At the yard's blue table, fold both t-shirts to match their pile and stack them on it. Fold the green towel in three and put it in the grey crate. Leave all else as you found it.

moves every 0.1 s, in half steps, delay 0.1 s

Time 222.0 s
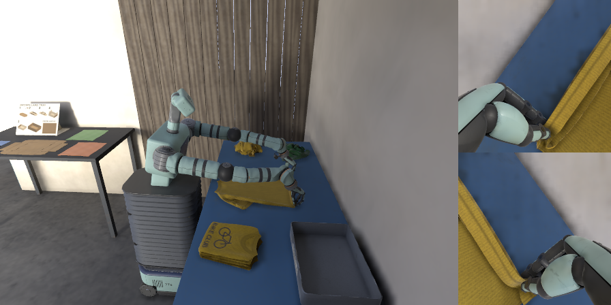C525 R584707535489599500599511509000t511533605i518541605m502542606e492652526 L592707615490599503405490528000t513469605i518458606m504460605e505651646

R491496502 L491496502
hold
hold
hold
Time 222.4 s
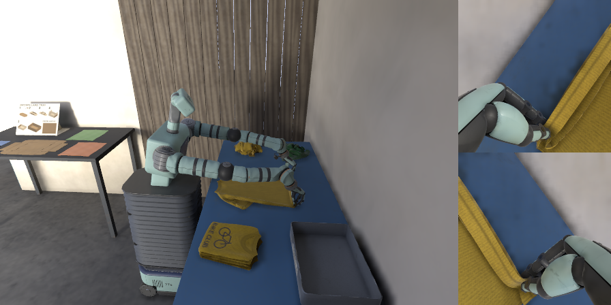C525 R584707536490599499599510509000t511533605i518541605m502542606e492652527 L592707614490599503405490528000t513469605i518458606m504460605e505651645

hold
R491494502499500498500t506534481i497479488m502489493 Lt504465480i496523487m500508494
R492494500499500496500t504514493i499496497m501503498 L493496502499500498500t501485493i499506496m500495499
R494496500501500496500t502489500i500517501m500517500 L495494503500500494500t500509499i500485501m499479502
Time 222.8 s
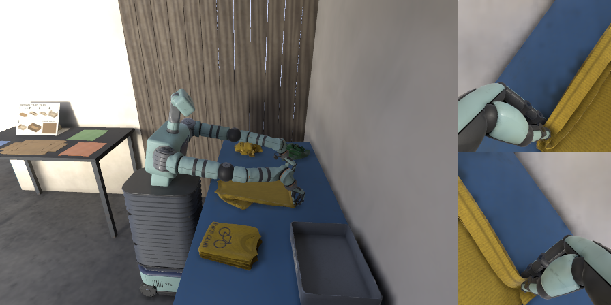C525 R584707536491600499599509509000t511533605i518542605m503543606e492653526 L592707614490600503405490528000t514469605i519457606m505459605e505651645

R496496499502500494500t502480500i500521501m501521500 L495494503500500494500t499519499i499479500m499476501
R498494501500500492500t502476500i499521499m501518499 L496494501498500493500t499523500i499479499m499478500
R498492499500500492500t500484500i499515499m501511499 L498492499496500493500t499516500i499485499m499489499
R500492500502500492500t500494500i499506499 L500492500496500491500t500506500i500494500m500496500
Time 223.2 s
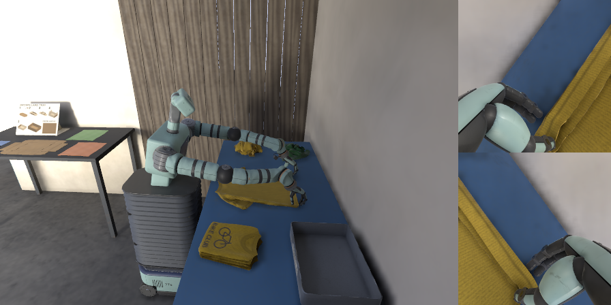C525 R585707536495600499599505509035t513516605i518562606m504563605e491653522 L593707614495600502404495528035t513485604i518438605m504436605e505652650

R502492501503500490500i500502500m500501500 L501492502497500489500i500498500
R504492501501500488500 L502492501497502489500t500499500m500501500
R504492499501500488500 L504492501496500491500
R504490499501500488500 L504490501497500489500
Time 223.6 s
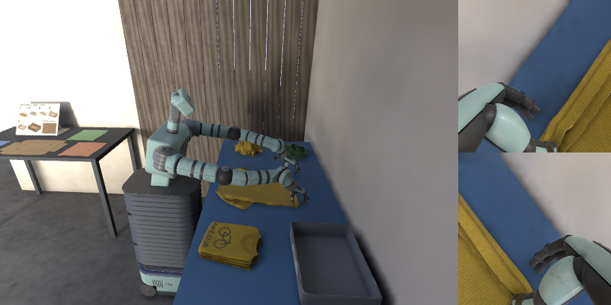C525 R587706535503600500600497509041t513512605i518566605m504566605e490654519 L595706614503600499404503529041t513488604i518434605m504434605e505652654

R502488499501500488500 L502488501497500489500
R498482499501500490500 L498482499498500491500
R494474500500500494500 L496474501498500493500e501486511
R493464502502500494500 L494464500497500495500
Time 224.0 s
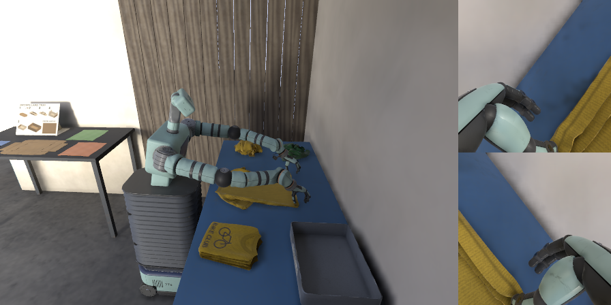C525 R589704535510599501599490509041t513512605i518566605m504565605e489654516 L597704614509600498405510529040t513487604i518434605m503434605e505652657

R494456500e501478490 L493456502499500496500
R494458500501500498500e501478496 L494458500499500496500
R494468500499500498500e501488502 L494470500
R496482501 L494482500
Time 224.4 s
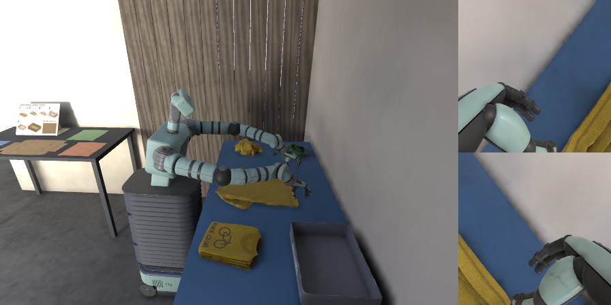C525 R589696535513599501599487509041t513512605i518566605m504565605e489650512 L597696614513599496405514528040t513487604i518434605m503434605e506647661

hold
L496496501
hold
hold
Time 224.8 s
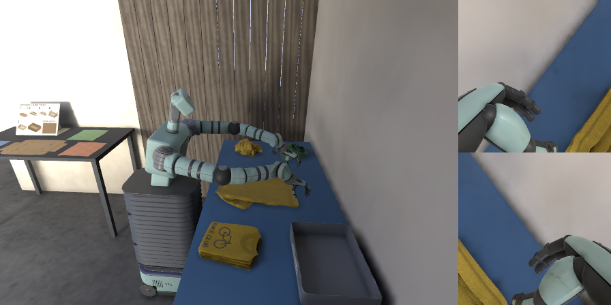C525 R589695535514599501599486509041t513512605i518566605m504565605e488649512 L597695614513599496405514528040t513487604i518434605m503434605e506645662

hold
R493494502 L493496502
L491496502
R493496502
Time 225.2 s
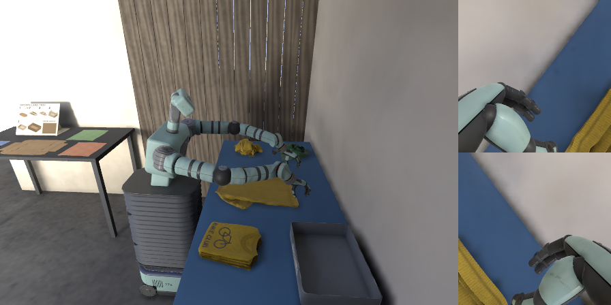C525 R589694535514599501599486509041t513512605i518566605m504565605e488649511 L596695614513599496405514528040t513487604i518434605m503434605e506645662

hold
L496496501
hold
R496494501 L496494501
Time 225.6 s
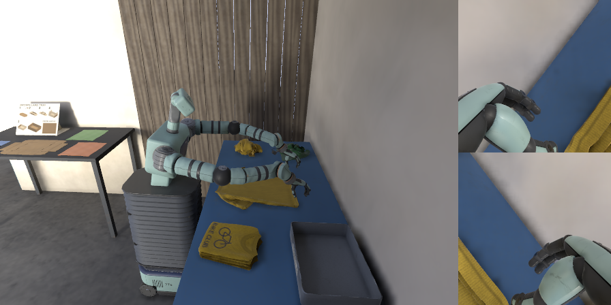C525 R588695535514599501599486509041t513512605i518566605m504565605e488649511 L596695614513599496405514528040t513487604i518434605m503434605e505645662

R496492501e504506499 L494492500e504508501
R496492501e506512491 L494492500e508512508
R496494501e508518486 Le511516511
Re509520484 Le513516514
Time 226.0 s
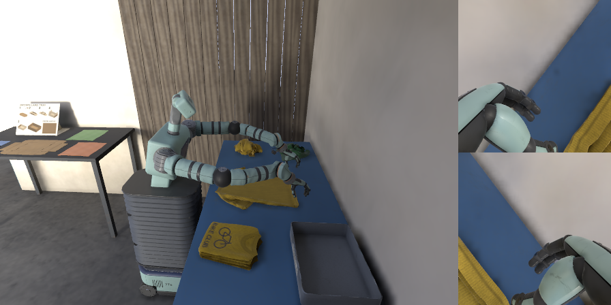C525 R588694535514599501599486509041t513512605i518566605m504565605e489650509 L596694614513599496405514528040t513487604i518434605m503434605e506646664

Re511524482 Le514520516
Re511526482 Le514524516
R496494501e512528485 Le515526514
Re511526489 Le514526510
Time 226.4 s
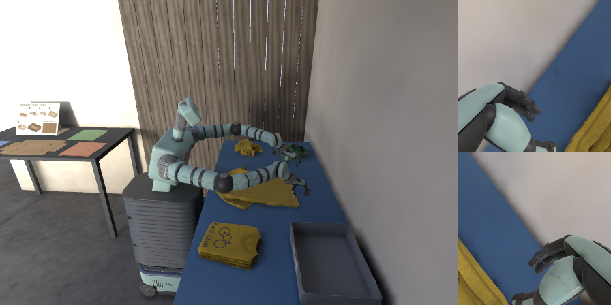C525 R588694535514599501599486509041t513512605i518566605m504565605e490655504 L596694614513599496405514528040t513487604i518434605m503434605e509650669

R498494501e513524491 L496496501e512524508
R498496501e512522495 L496496501e512520503
R496500501e508518500 L498498501e509518498
Re505510504 Le506512493
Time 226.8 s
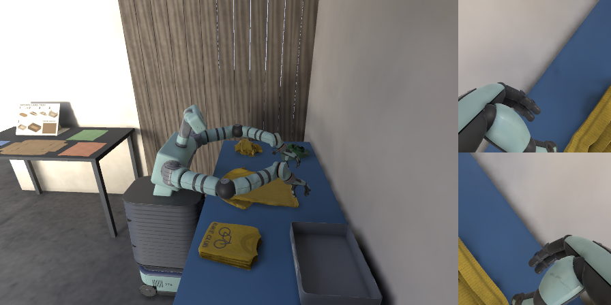C525 R588695535514599501599486509041t513512605i518566605m504565605e492660500 L596694614513599496405514528040t513487604i518434605m503434605e512654673

hold
hold
hold
hold
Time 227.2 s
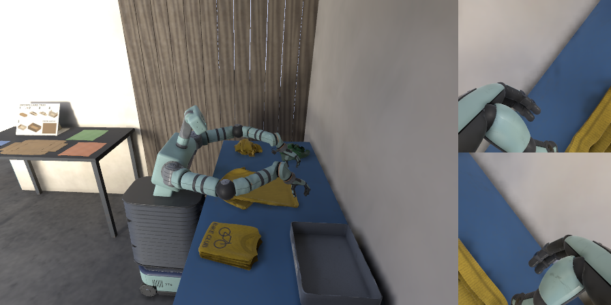C525 R588694535514599501599486509041t513512605i518566605m504565605e492660499 L596694614513599496405514528040t513487604i518434605m503434605e512655673

hold
R483504508501502502500 L480504497499496502500
R467510516501506504500 L463510492501492504500
R454514518500510506500 L449514488502490507500
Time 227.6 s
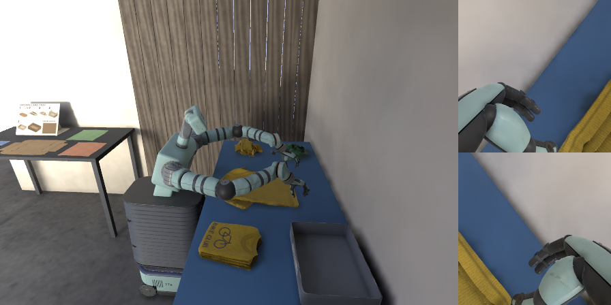C525 R586695537513599501599487508041t513513605i518566605m504565605e492660499 L593695614512599496404513526040t513487604i518434605m503434605e512655674

R449518521499514510500 L442518484502488509500
R453520520501514513500 L445522487501486511500
R460520518501514511500 L455522490501486511500
R467522514499514510500 L465522492503486511500
